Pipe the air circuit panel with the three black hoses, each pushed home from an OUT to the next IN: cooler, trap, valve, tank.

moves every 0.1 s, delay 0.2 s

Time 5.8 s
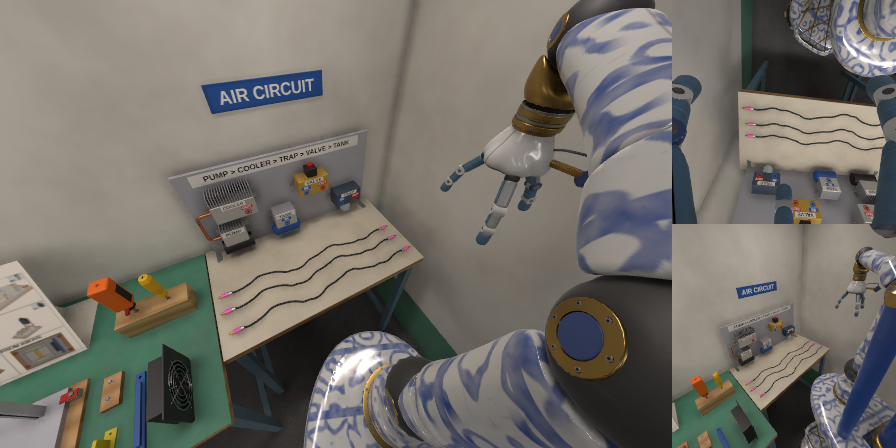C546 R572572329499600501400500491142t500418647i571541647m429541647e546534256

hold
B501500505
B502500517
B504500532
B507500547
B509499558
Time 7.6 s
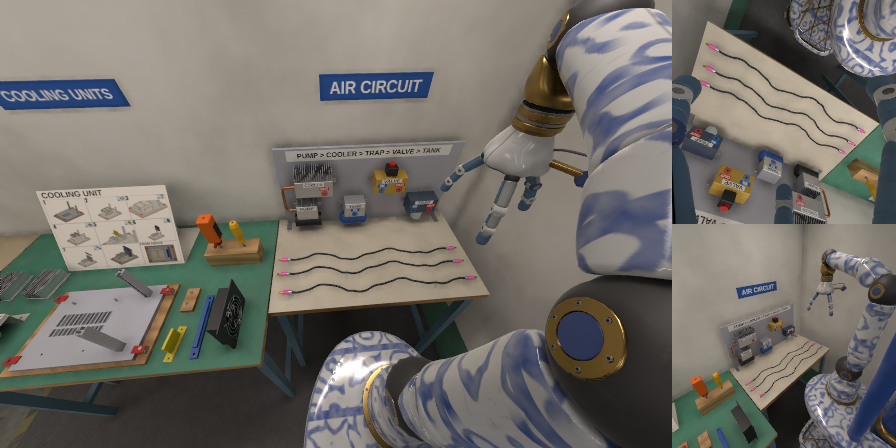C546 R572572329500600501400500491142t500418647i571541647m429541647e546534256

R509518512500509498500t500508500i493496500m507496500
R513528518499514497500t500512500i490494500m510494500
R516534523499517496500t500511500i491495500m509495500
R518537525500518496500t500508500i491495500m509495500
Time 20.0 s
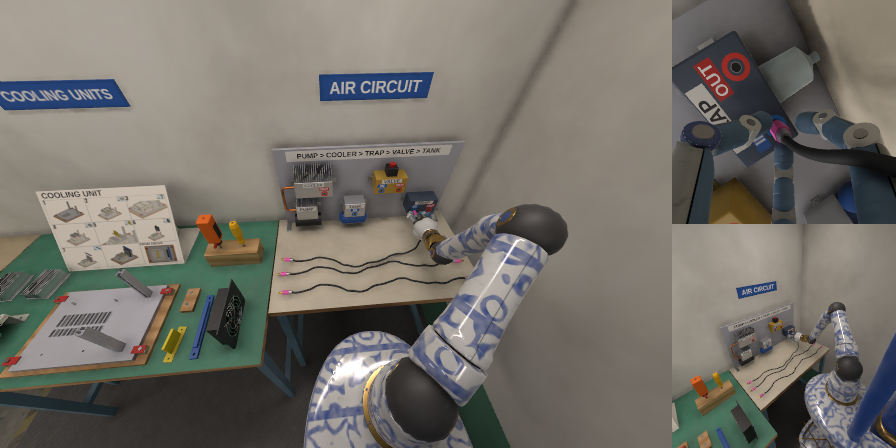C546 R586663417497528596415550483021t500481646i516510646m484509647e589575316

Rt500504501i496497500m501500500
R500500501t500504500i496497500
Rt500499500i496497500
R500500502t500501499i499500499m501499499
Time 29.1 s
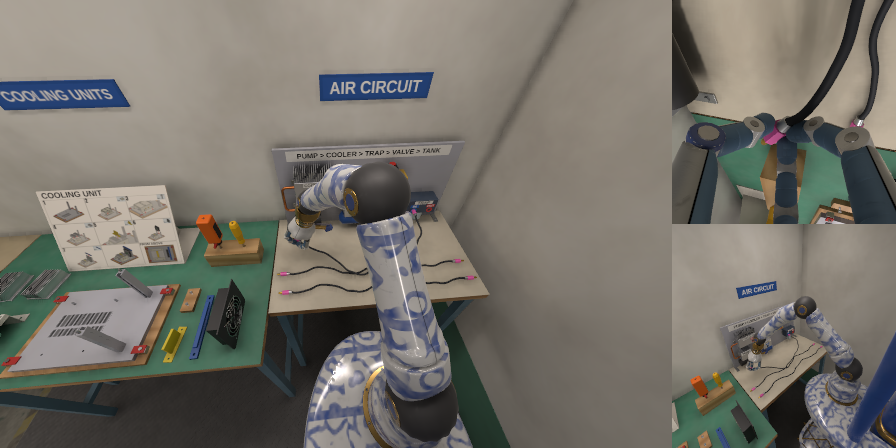C546 R467661383471593521457507410008t500483646i507507642m493507644e519554314

R516480520500517501500
R516480518500518501500
R517480516500518501500
R517479513500517501500
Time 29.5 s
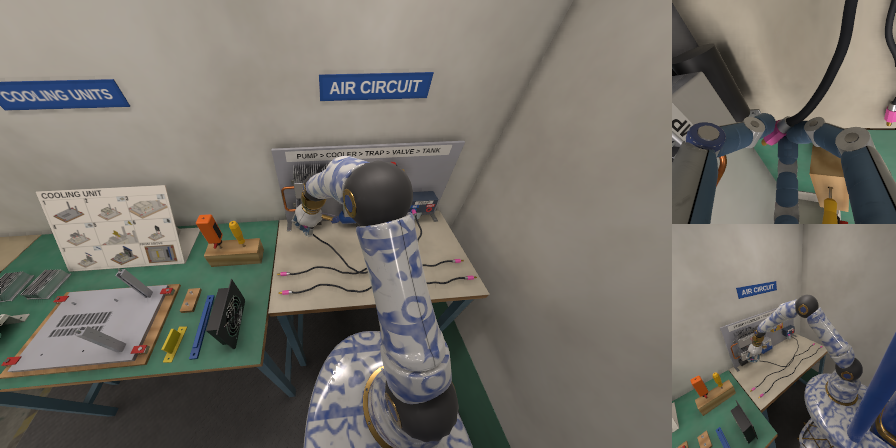C546 R474653392476593528434505425008t500483646i507507642m495508644e518552312

R517480509500517501500
R518480504500518501500
R518480499500518501500
R518480493500517501500
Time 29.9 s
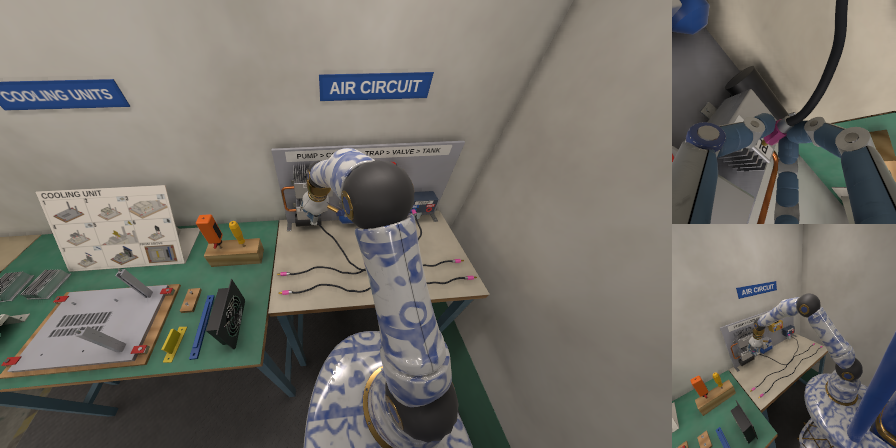C546 R483643398483593534415503448008t500483646i507507642m495508643e518549307

R518481491500516501500
R513485498500514501500t500524486i482486485m519484482
R508490508500512501500t500524487i483487486m519485484
R503496513500507500500t500523488i483487487m518485485
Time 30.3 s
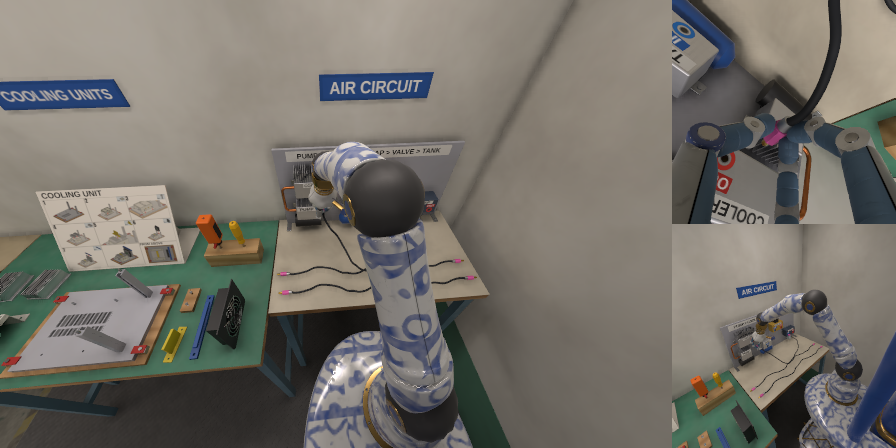C546 R490635396489592537405501469008t500483646i507507642m495508643e518545302

R500499512500503500500e492507507
R499500507500502500500
Rt500523487
hold
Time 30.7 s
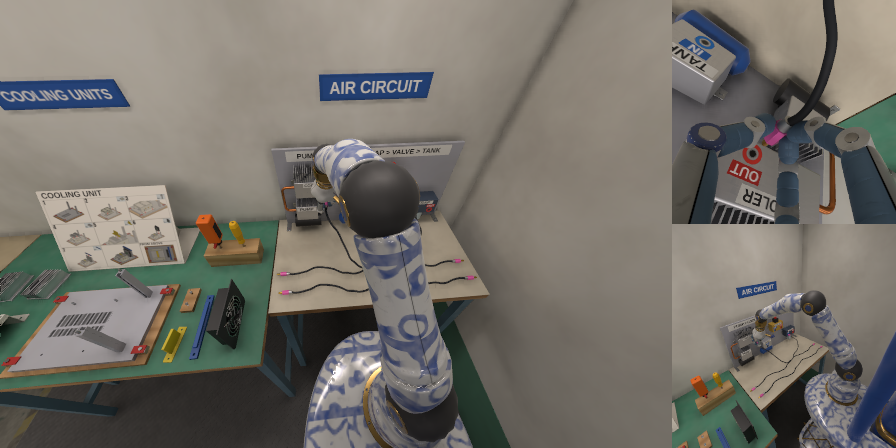C546 R492632400493592538402500480008t500483646i507507642m495508643e516547303

hold
hold
hold
hold
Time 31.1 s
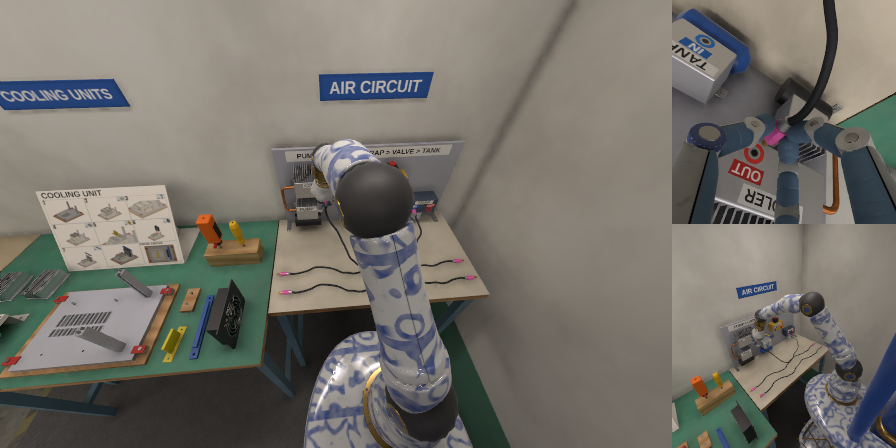C546 R492632401493592538402500481008t500483646i507507643m495508643e515547303

hold
R500500501
R499499506499500500500
R498498512499501500500
R499498513
